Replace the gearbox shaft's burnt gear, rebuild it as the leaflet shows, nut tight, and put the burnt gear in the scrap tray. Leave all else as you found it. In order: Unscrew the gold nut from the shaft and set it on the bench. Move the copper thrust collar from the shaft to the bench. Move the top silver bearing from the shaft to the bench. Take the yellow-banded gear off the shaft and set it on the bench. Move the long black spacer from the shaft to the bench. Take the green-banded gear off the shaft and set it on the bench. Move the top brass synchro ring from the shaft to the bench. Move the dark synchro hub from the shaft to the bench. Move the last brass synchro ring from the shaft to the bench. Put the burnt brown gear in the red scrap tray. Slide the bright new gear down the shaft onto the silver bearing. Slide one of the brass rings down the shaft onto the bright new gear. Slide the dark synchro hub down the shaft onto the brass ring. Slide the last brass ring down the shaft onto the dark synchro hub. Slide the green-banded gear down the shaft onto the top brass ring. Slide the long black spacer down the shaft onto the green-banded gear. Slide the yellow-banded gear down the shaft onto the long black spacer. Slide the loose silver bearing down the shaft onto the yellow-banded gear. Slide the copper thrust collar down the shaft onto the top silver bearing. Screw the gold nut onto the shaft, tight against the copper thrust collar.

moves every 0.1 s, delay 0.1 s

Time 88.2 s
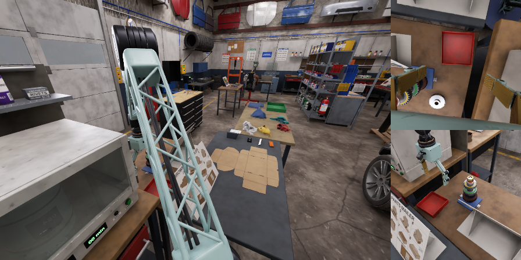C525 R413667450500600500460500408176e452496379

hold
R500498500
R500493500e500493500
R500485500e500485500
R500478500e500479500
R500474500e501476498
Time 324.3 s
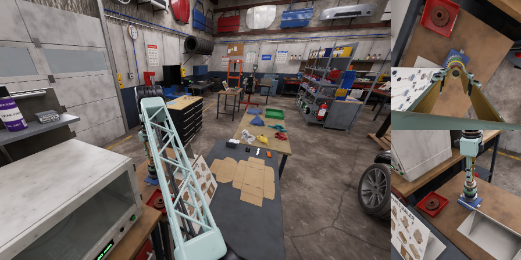C525 R406688507500600500401500514035e447543414

R500500500500542500500
R500500500500542500500
R500500500500542500500
R500500501500542500500
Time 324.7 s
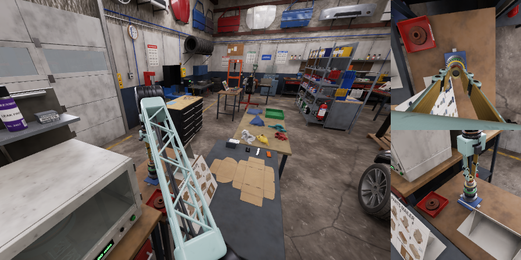C525 R406688507500600500428500569035e447543414

R500500501500542500500
R500500501500541500500
R500500500500541500500
R500500500500542500500
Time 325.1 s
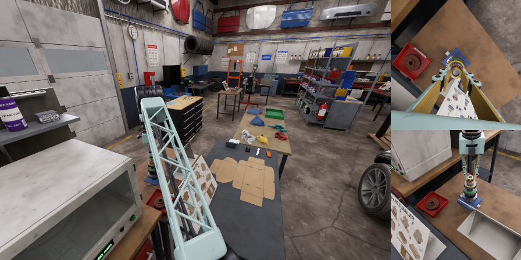C525 R406688507500600500481500598035e447544414

R500500500500542500500
R500500501500542500500
R500500501500542500500
R500500500500541500500
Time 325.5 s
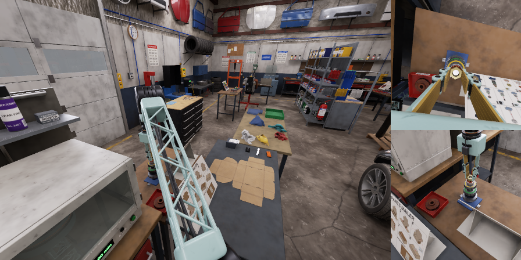C525 R406688507500600500542500591035e447544414

R500500500500537500516
R500500500500523500500
hold
hold
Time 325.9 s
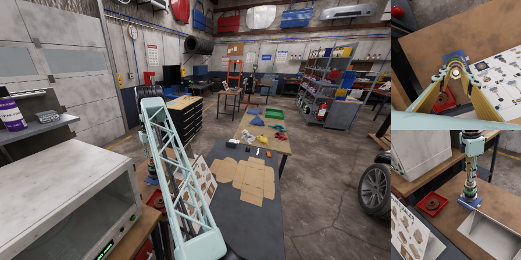C525 R406688507500600500580500559042e447543414

hold
hold
R500500500500483500500
R500500500500466500500
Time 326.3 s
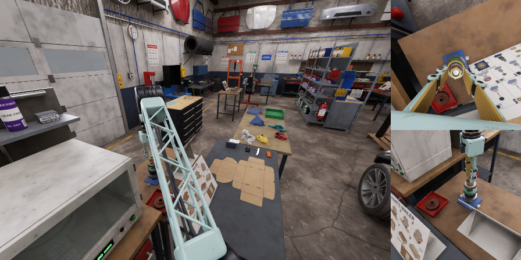C525 R406688507500600500580500561051e447543414

R500500500500458500500
R500500500500458500500
R500500500500458500500
R500500500500458500500
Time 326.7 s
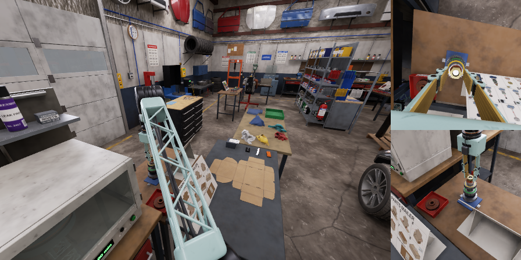C525 R406688507500600500531500595051e447543414

R500500500500458500500
R500499500500459500500
R500499500500459500500
R500500500500458500500
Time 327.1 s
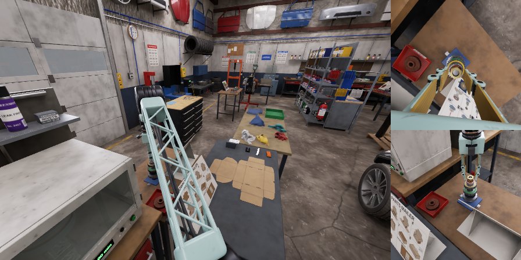C525 R406688507500600500470500595051e447543414

R500501500500458500500
R500500500500459500500
R500500500500458500500
R500500500500458500500
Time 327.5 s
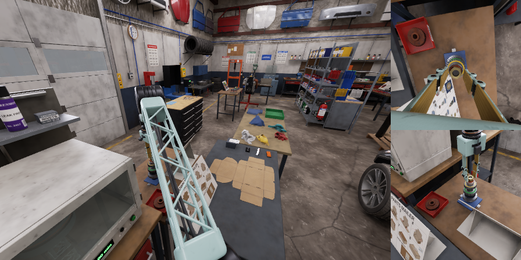C525 R406688507500600500420500560051e447543414

R500500500500458500500
R500500500500459500500
R500500500500459500500
R500500500500458500500
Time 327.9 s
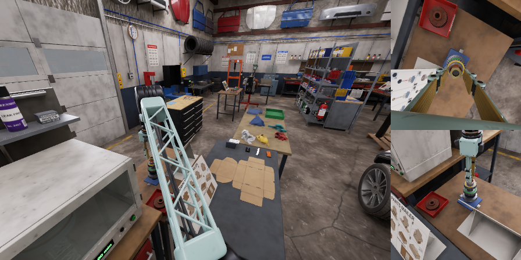C525 R406688507500600500400500503051e447543414

R500500500500458500500
R500500500500458500500
R500500500500458500500
R500500500500459500500
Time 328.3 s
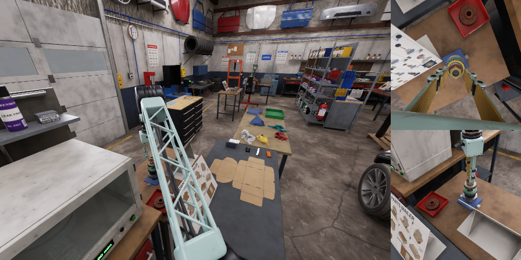C525 R406688507500600500417500444051e447543414

R500500500500459500500
R500500501500458500500
R500500501501458500500
R500500500501459500500
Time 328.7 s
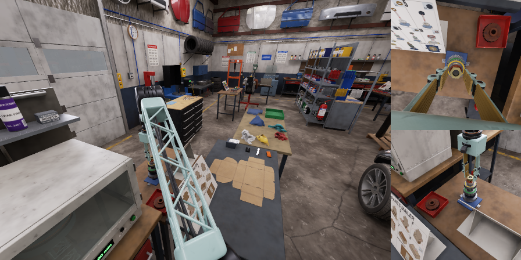C525 R406688507500600500465500406051e447544414

R500500499500459500500
R500500500500458499500
R501500500500458500500
R500500500500458500500
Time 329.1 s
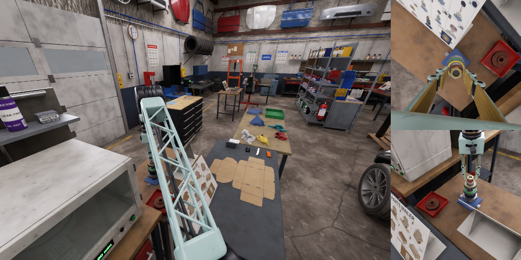C525 R406688507500600500526500403051e447543414

R500500500500458500500
R499500500500458500500
R500500500500459500500
R501500500500463500500
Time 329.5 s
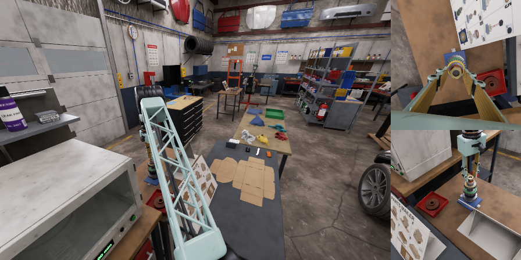C525 R406688507500600500577500436051e447544414

R500500500500478500500
R500500500500492500500
hold
R500500500500501500473
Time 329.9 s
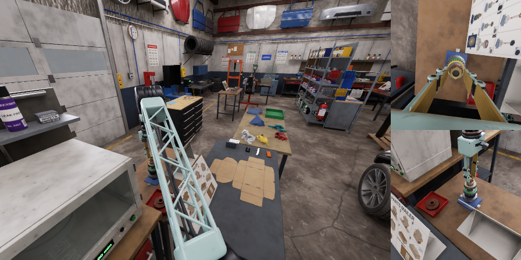C525 R406688507500600500592500461051e447543414

hold
hold
hold
hold
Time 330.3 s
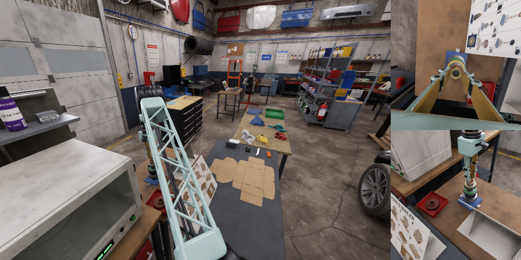C525 R406688507500600500592500460035e447544414

hold
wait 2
R500500500500517500500
R500500500500534500500
R500500500500541500500
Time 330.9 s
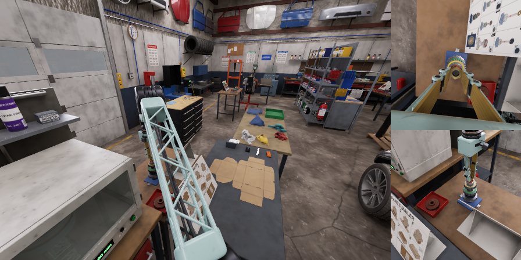C525 R406688507500600500588500452035e447543414

R500500500500541500500
R500500500500542500500
R500500500500542500500
R500500500500542500500
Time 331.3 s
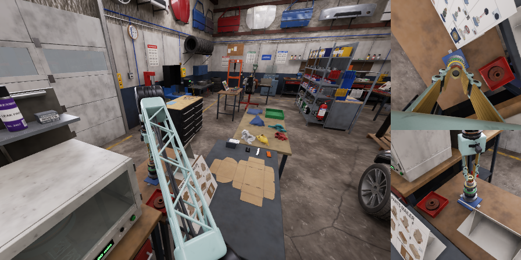C525 R406688507500600500544500410035e447543414

R500500500500542500500
R500500500500542500500
R500500500500542500500
R500500501500542500500
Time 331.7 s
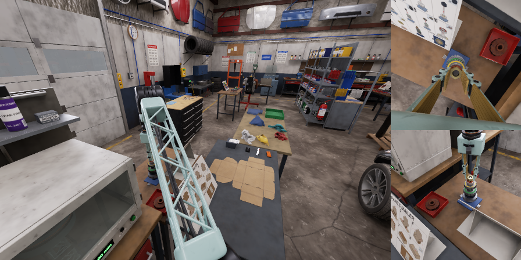C525 R406688507500600500484500401035e447543414

R500500501500542500500
R500500501500542500500
R500500501500542500500
R500500501500542500500
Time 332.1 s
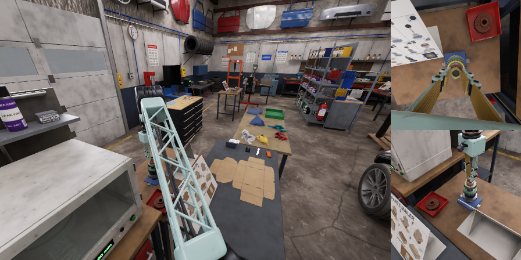C525 R406688507500600500429500429035e447544414

R500500501500542500500
R500500501500542500500
R500500501500541500500
R500500501500541500500
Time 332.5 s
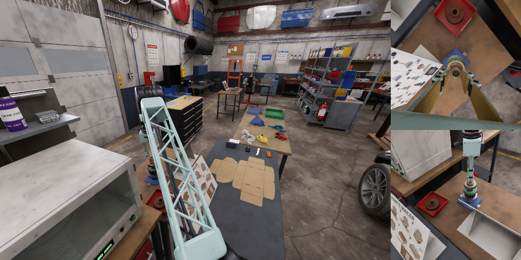C525 R406688507500600500401500484035e447544414

R500500501500542500500
R500500501500542500500
R500500501500542500500
R500500501500542500500
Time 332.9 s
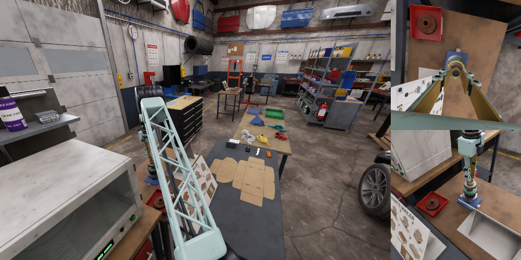C525 R406688507500600500410500544035e447544414

R500500501500542500500
R500500501500542500500
R500500501500542500500
R500500501500541500500
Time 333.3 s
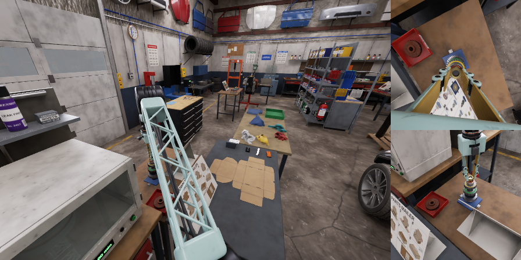C525 R406688507500600500452500588035e447544414

R500500501500542500500
R500500501500542500500
R500500500500542500500
R500500500500542500500
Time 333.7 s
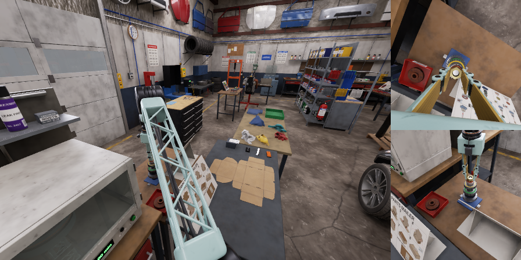C525 R406688507500600500512500599035e447544414

R500500500500542500500
R500500500500541500500
R500500500500537500516
R500500500500523500500
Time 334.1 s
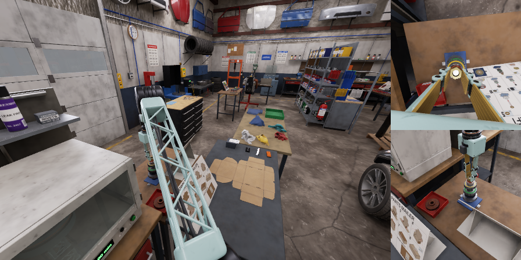C525 R406688507500600500567500574035e447544414

hold
hold
hold
hold
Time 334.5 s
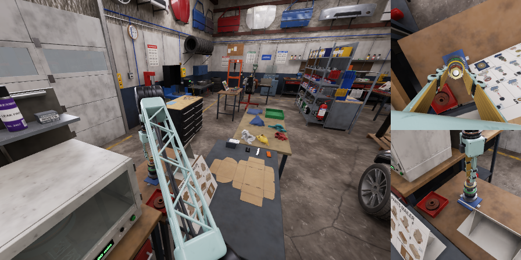C525 R406688507500600500581500559051e447544414

hold
hold
R500500500500483500500
R500500500500466500500
R500500500500458500500
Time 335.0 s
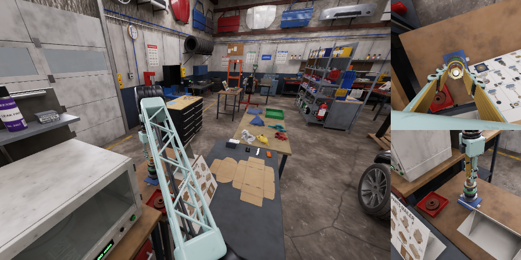C525 R406688507500600500570500571051e447544414

R500500500500458500500
R500500500500458500500
R500500500500459500500
R500500500500459500500
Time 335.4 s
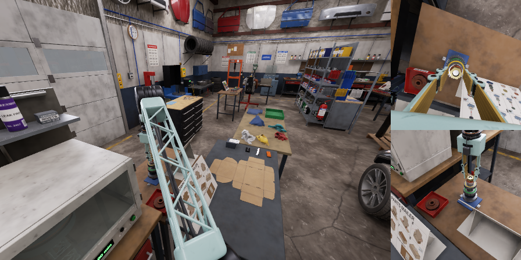C525 R406688507500600500515500599051e447543414

R500500500500458500500
R500500500500458500500
R500500500500458500500
R500500500500458500500
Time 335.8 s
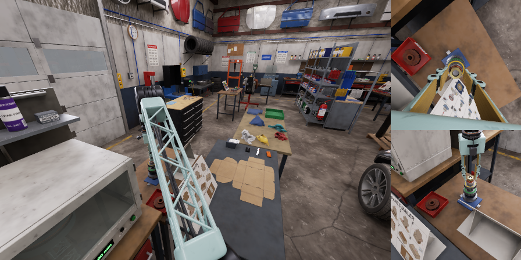C525 R406688507500600500455500589051e447543414

R500500500500458500500
R501500500500459500500
R501500500500459500500
R500500500500458500500
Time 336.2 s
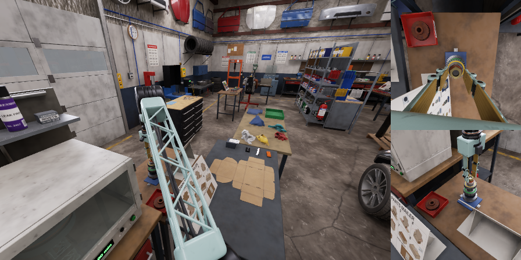C525 R406688507500600500412500547051e447543414

R499500500500458500500
R500500500500458500500
R500500500500459500500
R500500500500459500500
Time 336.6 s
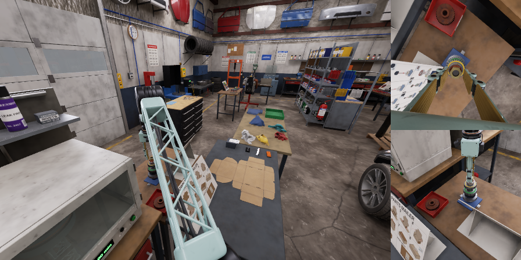C525 R406688507500600500401500487051e447544414

R500500500500458500500
R500500500500458500500
R500500501500458500500
R500500501501458500500
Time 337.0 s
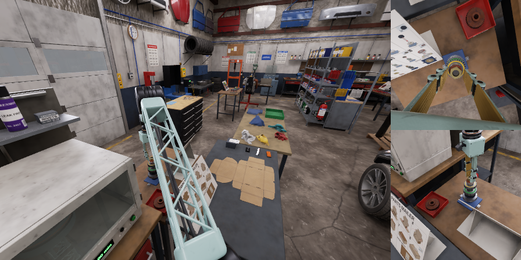C525 R406688507500600500427499432051e447544414

R500500500501458500500
R500499499500459500500
R500500500500459499500
R500501500500458500500
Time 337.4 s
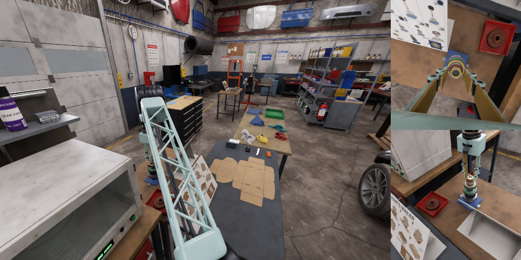C525 R406688507500600500480500402051e447543414

R500500500500458500500
R501500500500459500500
R500500500500458500500
R500500500500458500500
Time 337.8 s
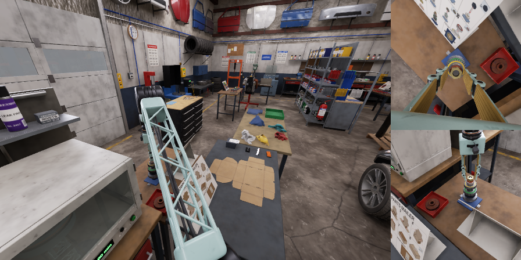C525 R406688507500600500540500408051e447544414

R500500500500459500500
R500500500500459500500
R500500500500463500500
R500500500500477500500
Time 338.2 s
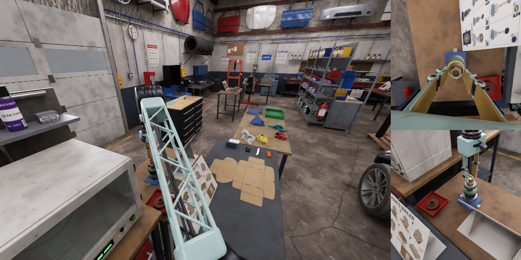C525 R406688507500600500586500448051e447544414

hold
hold
R500500500500501500472
hold
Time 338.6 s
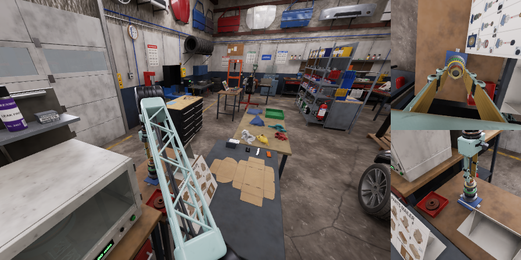C525 R406688507500600500592500460051e447544414

hold
hold
hold
hold
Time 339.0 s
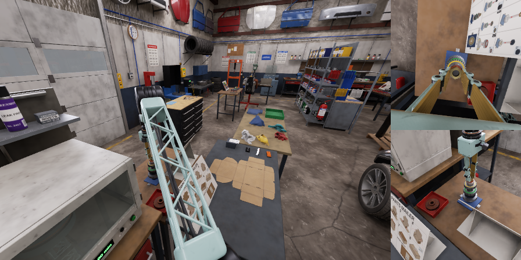C525 R406688507500600500591500460035e447544414

hold
hold
R500500500500517500500
R500500500500534500500
R500500500500541500500
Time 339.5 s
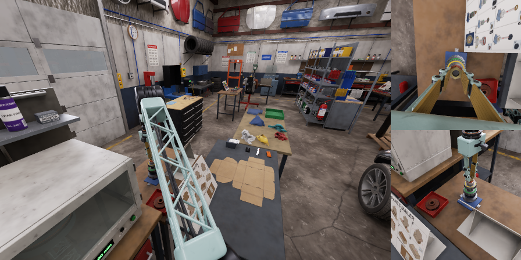C525 R406688507500600500584500445035e447544414

R500500500500541500500
R500500500500541500500
R500500500500541500500
R500500500500541500500
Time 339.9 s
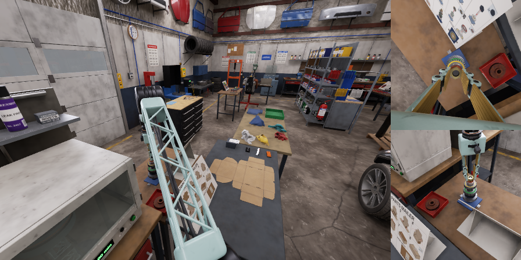C525 R406688507500600500537500407035e447544414

R500500500500541500500
R500500500500540500500
R500500500500541500500
R500500500500541500500
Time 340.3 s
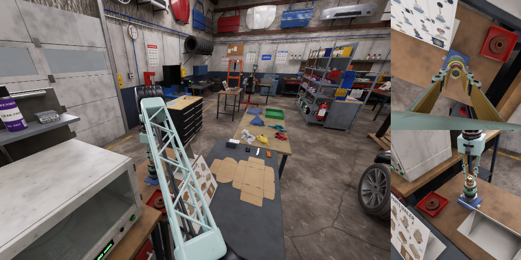C525 R406688507500600500478500402035e447544414

R500500501500541500500
R500500501500541500500
R500500501500541500500
R500500500500541500500
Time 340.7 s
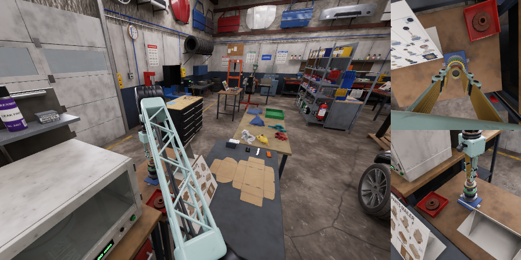C525 R406688507500600500426500432035e447544414

R500500500500541500500
R500500501500541500500
R500500501500541500500
R500500501500541500500
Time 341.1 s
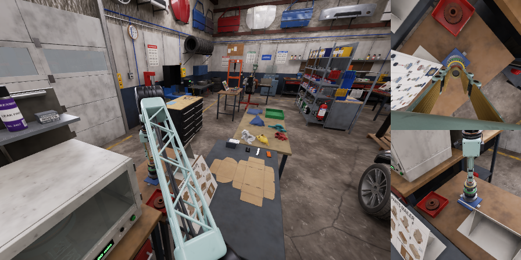C525 R406688507500600500401500487035e447544414

R500500501500541500500
R500500501500541500500
R500500501500538500500
R500500501500532500500
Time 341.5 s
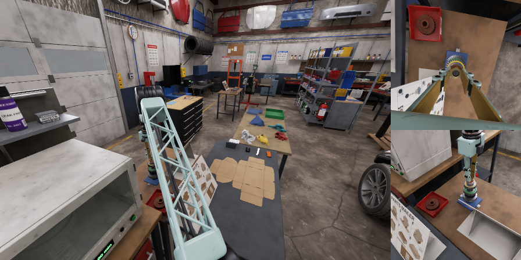C525 R406688507500600500411500545035e447544414

R500500501500527500500
R500500501500522500500
R500500501500516500500
R500500501500509500500
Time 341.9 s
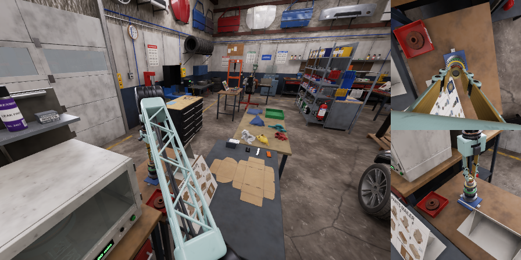C525 R406688507500600500432500574035e447544414

R500500501500505500500
R500500500500500500500
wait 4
R500500500500502500500
R500500500500505500500
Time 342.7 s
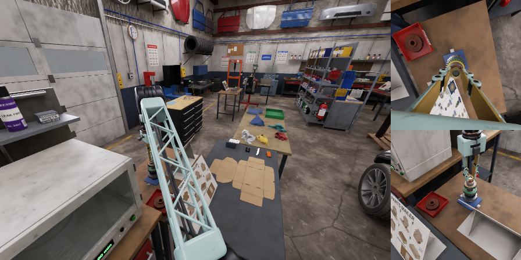C525 R406688507500600500435500576035e447544414

R500500500500506500500
R500500500500508500500
hold
hold
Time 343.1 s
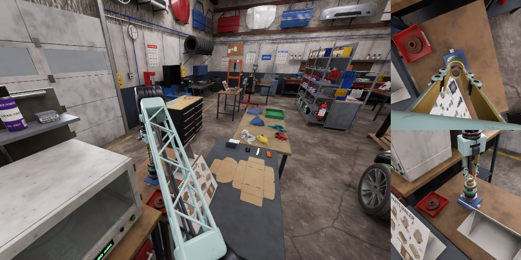C525 R406688507500600500439500579036e447544414

hold
hold
hold
R499500500
hold
hold
R500500500500503500520
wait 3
